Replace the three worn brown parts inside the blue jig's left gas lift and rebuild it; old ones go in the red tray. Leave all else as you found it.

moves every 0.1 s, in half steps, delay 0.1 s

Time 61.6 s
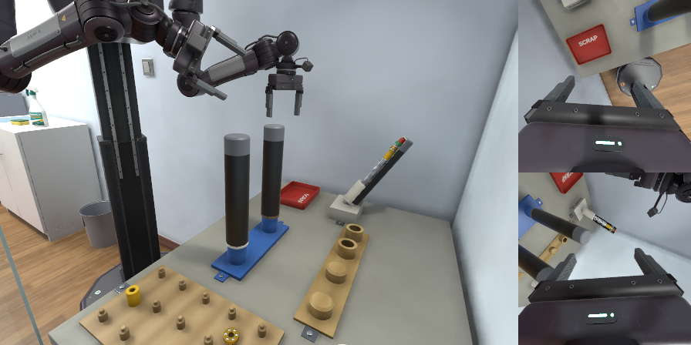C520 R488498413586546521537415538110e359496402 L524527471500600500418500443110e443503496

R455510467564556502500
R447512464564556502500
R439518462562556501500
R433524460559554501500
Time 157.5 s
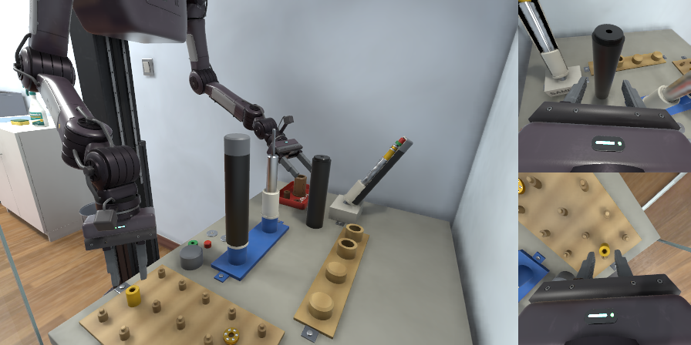C520 R444590347505599487407500463036e380498409 L541566437557550434424500434066e446502526

R500522500e504502483
R500532500
R500536500
R499530502
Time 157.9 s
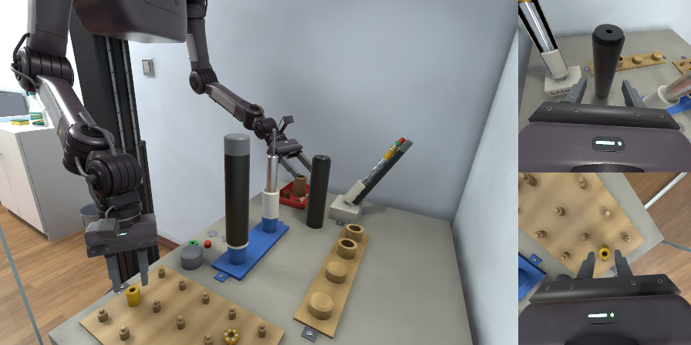C520 R445594347505599487407500463036e381499406 L541566437557550434424500434066e446501526

R499518502
R499508502
hold
hold
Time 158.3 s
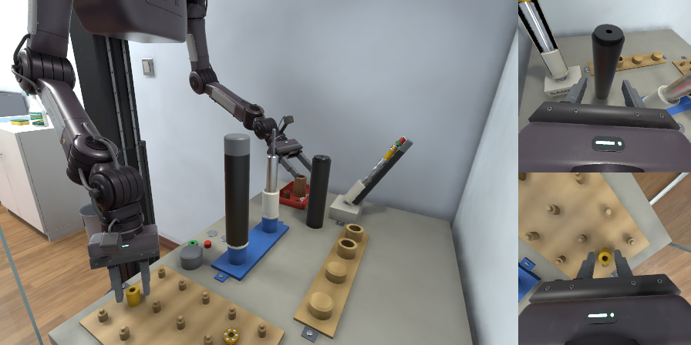C520 R445599347505599487407500463036e383499405 L541566437557550434424500434066e446501526

R497498501500500500464
hold
hold
hold
hold
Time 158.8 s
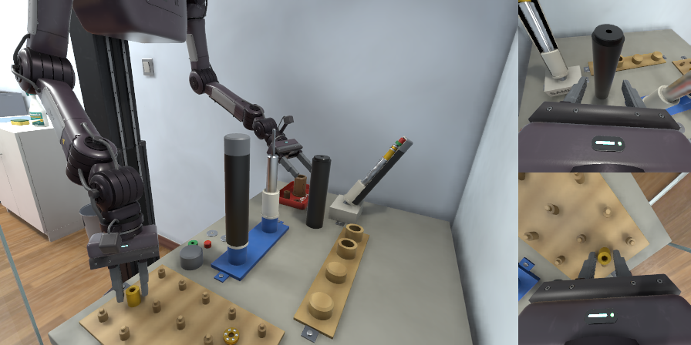C520 R445599347505599487407500463025e382499405 L541566437557550434424500434066e446501526

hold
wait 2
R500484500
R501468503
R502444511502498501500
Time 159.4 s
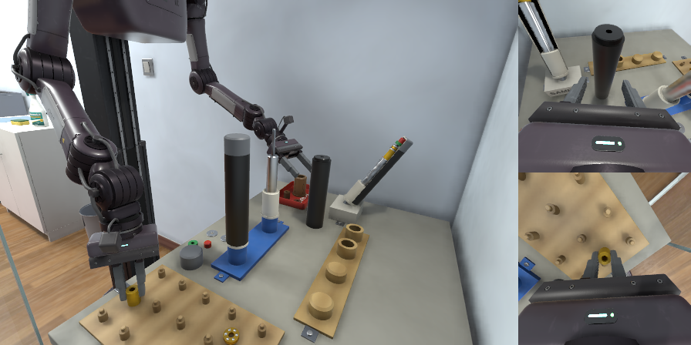C520 R445598347505599487407500463021e382499405 L541566437557550435424500434066e446501526

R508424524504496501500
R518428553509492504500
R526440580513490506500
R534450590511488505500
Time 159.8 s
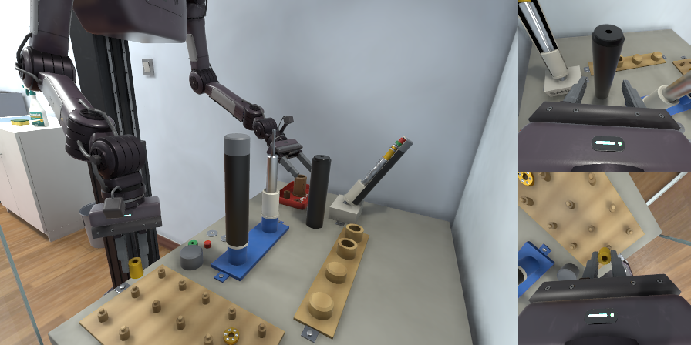C520 R446586351505599489408500461022e380498412 L541566437557550434424500434066e446501526

R536454589508488503500
R540454587502490501500
R543452584498490499500
R543450579495492497500
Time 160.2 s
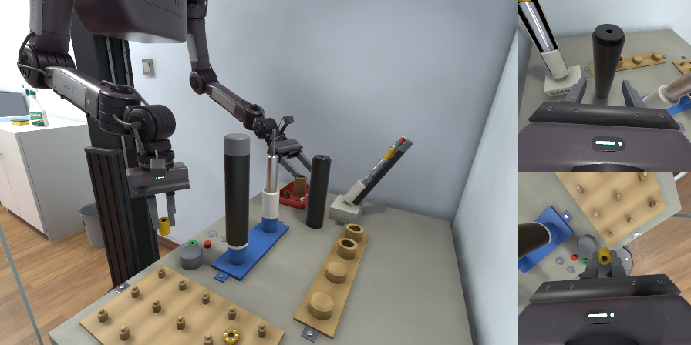C520 R454575370502600496412500453021e376496414 L541566437557550434425500434066e446501526

R546448579492492494500
R545444576492492494500
R544436571493492493500
R544426561493490493500
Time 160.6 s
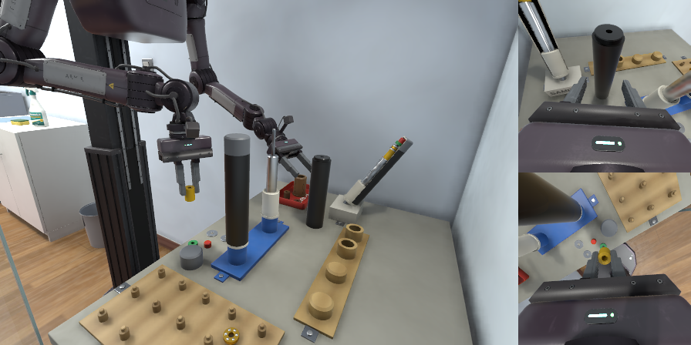C520 R465561390506599490416499446021e372494396 L541566437557550434425500434066e446501526

R539416550493490496500
R537408539493492496500e551514474
R537404532493492496500e554516491
R540406529495492497500e564520502
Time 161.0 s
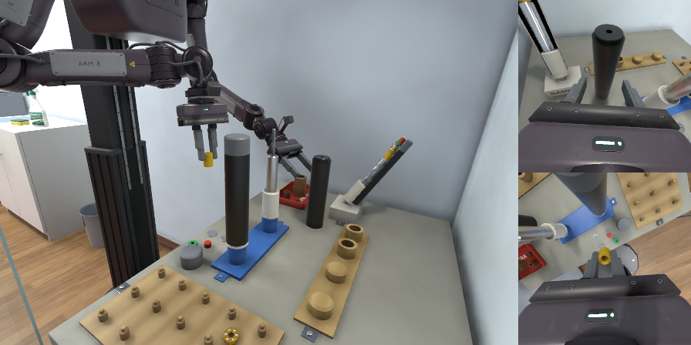C520 R474543402511598485419500441021e382496383 L541566437557550434425500434066e446502526

R548412529498492496500e578524513
R565428529498490499500e591526532
R583446527502490501500e603522547
R594468525505490503500
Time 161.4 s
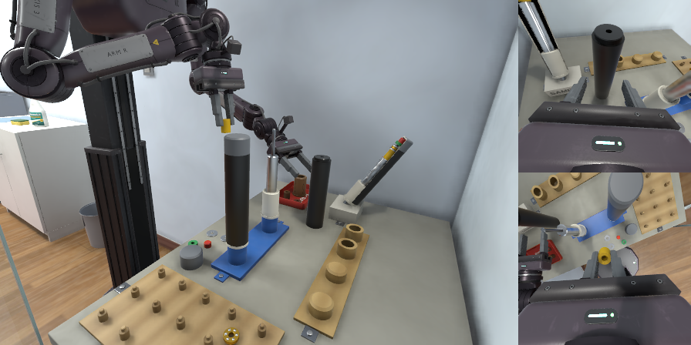C520 R485524408514598483424500435021e398501386 L541566437557550435425500434066e446502526

R596484521507490504500
R589492518507490504500
R572496515505492503500
R545504508503496502500
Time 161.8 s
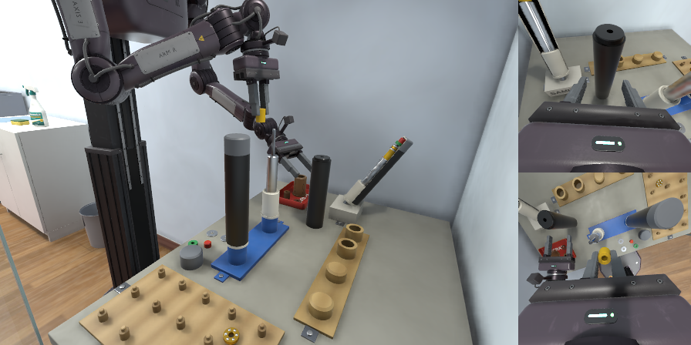C520 R504520413511599488428500431021e421502397 L541566437557550434425500434066e446502526

R519512503
R506510499
hold
hold
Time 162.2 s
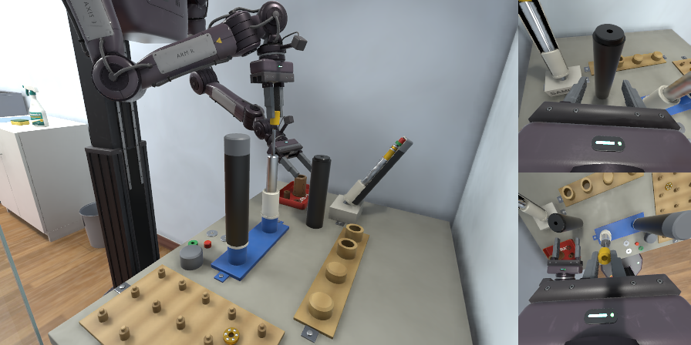C520 R513521415510599490430500428021e426501400 L541566437557550434425500434066e446502526

hold
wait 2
R496500499
hold
hold
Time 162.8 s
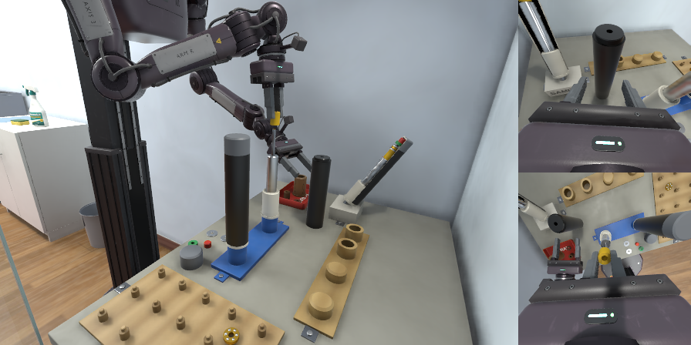C520 R513522415510599490430500429021e426501400 L541566437557550434424500434066e446502526

hold
R497504498
R495510497
R494514498
R496518499
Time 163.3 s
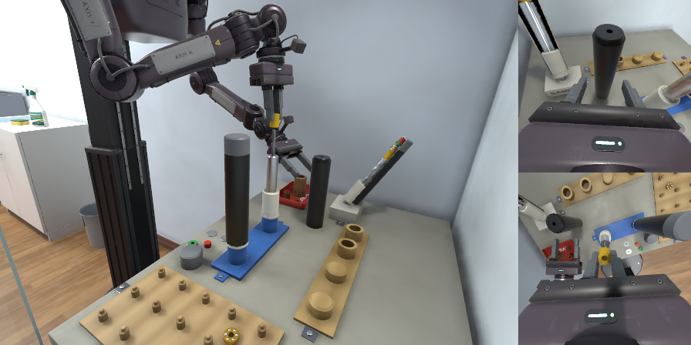C520 R513523414510599490430500429021e425501399 L541566437557550434424500434066e446502526

R497526501
R497532501
R498542499
R497548498
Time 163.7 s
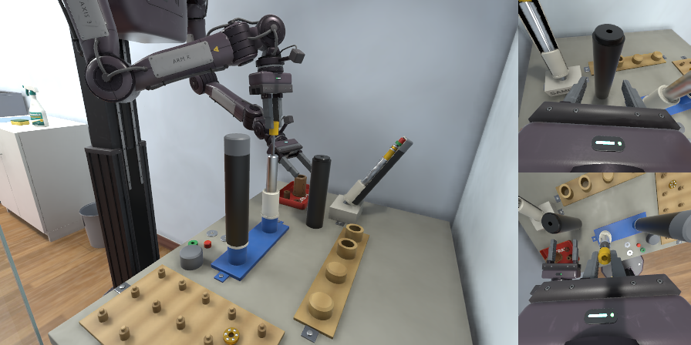C520 R513528414510599490430500429021e424501399 L541566437557550434424500434066e446501526

R496548499
R497550501
R496548499
R496544499
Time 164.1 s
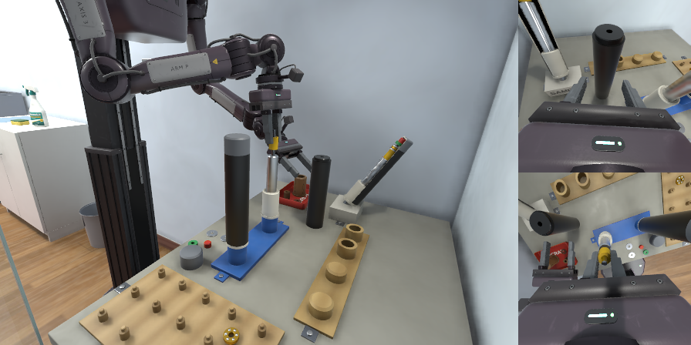C520 R513539414510599490430500429021e422502398 L541566437557550434424500434066e446502526

R494536501
R494526501
R494528501
hold
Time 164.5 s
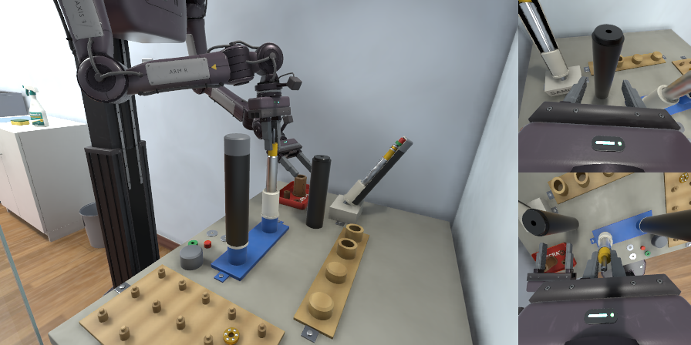C520 R513542415511599489430500429021e421502397 L540566437557550434424500434066e446501526

hold
hold
R495522497
R495514497
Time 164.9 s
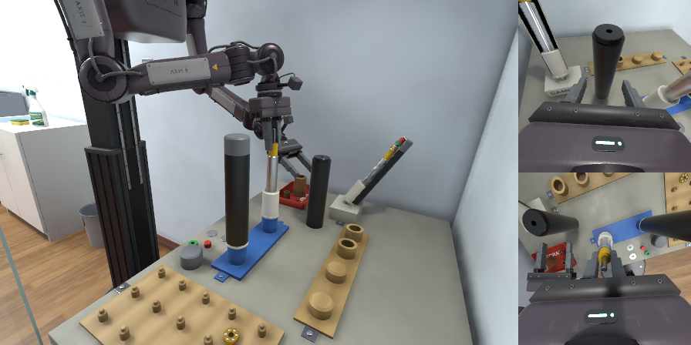C520 R513542415510599489430500429021e421502397 L541566437557550434424500434066e446502526

R495508497
R496502499502500501515
R496500499
hold
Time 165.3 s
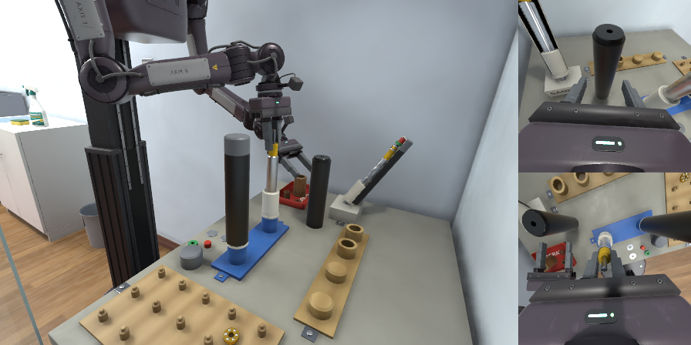C520 R513542414510599490430500429021e421502398 L541566437557550434424500434066e446502526

hold
R497496501
R497486501
R498470499
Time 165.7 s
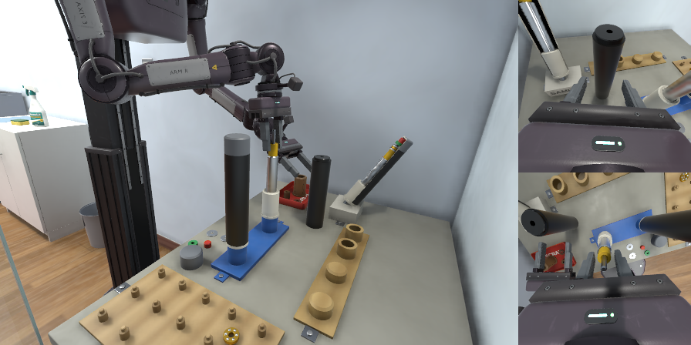C520 R513542414510599490430500429036e421502398 L541566437557550434425500434066e446502526

R498450499
R497436501
R494430501
R487436501498498499509
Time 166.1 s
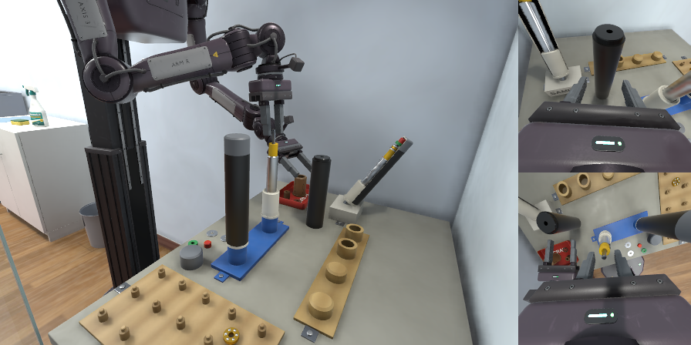C520 R513530414510599490430500429036e422502398 L541566437557550434424500434066e446502526

R467458495497492498500
R443482488497488498500
R418498482496484495500e418510486
R405508480496480492500e395504478
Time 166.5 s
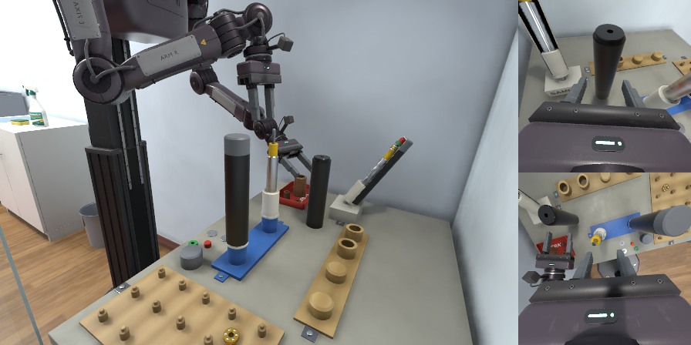C520 R504522413513599489435500424045e418502397 L541566437557550434424500434066e446502526

R401522482494480494500e386494472
R409538485497480498500e388484473
R432562490502482501500e407480484
R452584497504484505500e433484499
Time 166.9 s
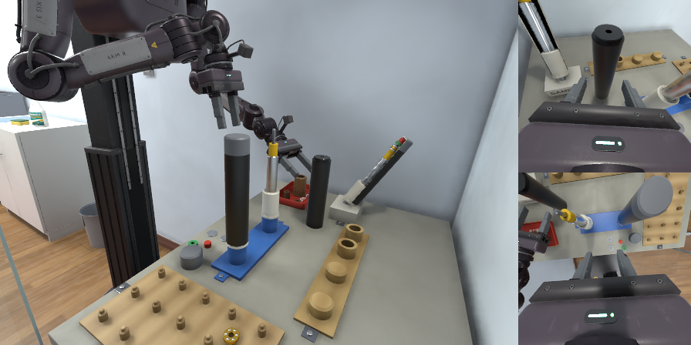C520 R484529409518598489448500415045e393501391 L540566437557550434424500434066e446501526

R468596501503486509500e462490510
R479602506505488511500e482496517
R483602508505490511500e494500520
R479600506505490511500
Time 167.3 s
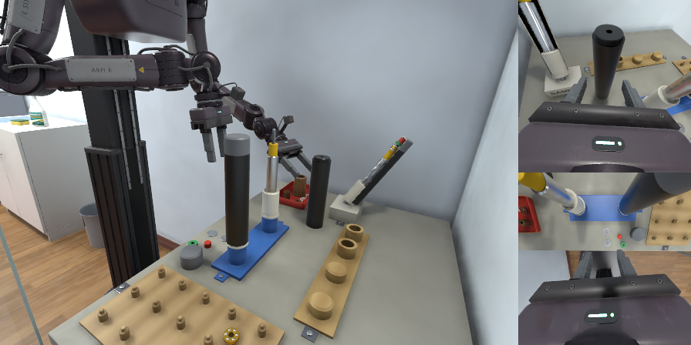C520 R478551409512599494457500410045e383498392 L541566437557550434424500434066e446501526

R481600504505488511500
R482600505503488509500
R483598503503490509500
R485596504504492508500
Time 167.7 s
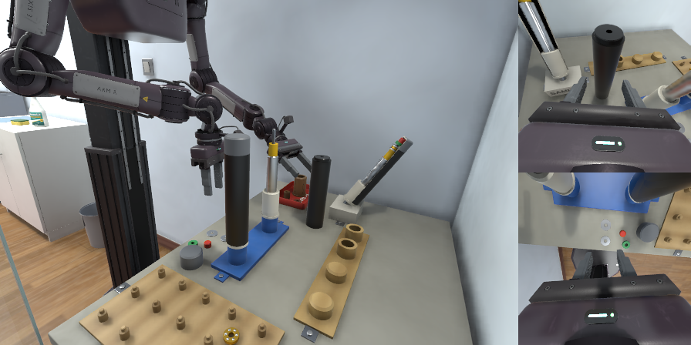C520 R474571410505600498464500407045e384499395 L541566437557550434424500434066e446501526

R488586504504494505500
R492570502501496503500
R496548499
R498528499500500500500
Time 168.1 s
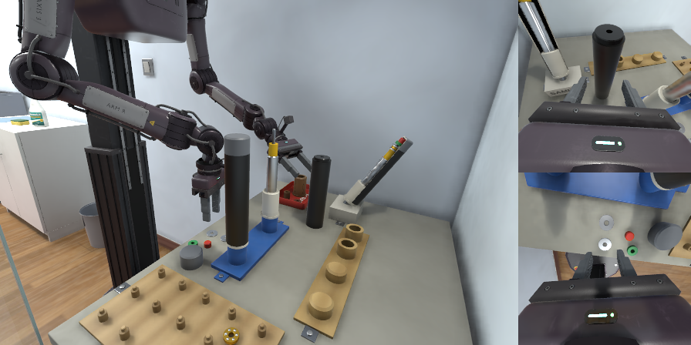C520 R472592410500600500469500405045e390501395 L541566437557550434425500434066e446501526

R499512502
R499502502
hold
hold
R498512499
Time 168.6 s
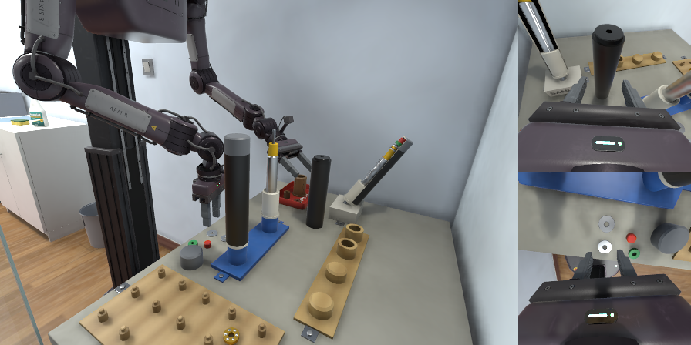C520 R472595410500600500469500405045e391501395 L541566437557550434424500434066e446501526

R498526499
R499536502
R497540501
R498532499
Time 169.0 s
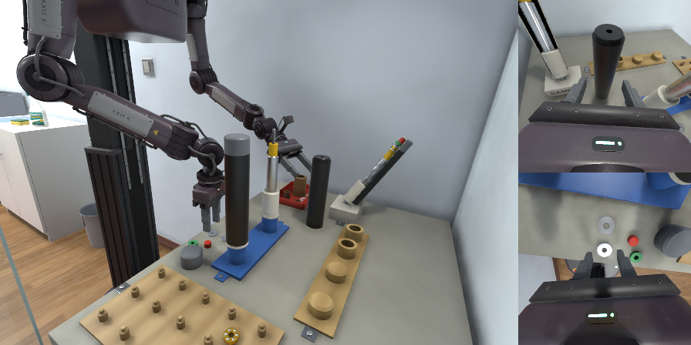C520 R472600410500600500469500405045e394502395 L541566437557550434424500434066e446501526

R497520501
R499510502
hold
hold
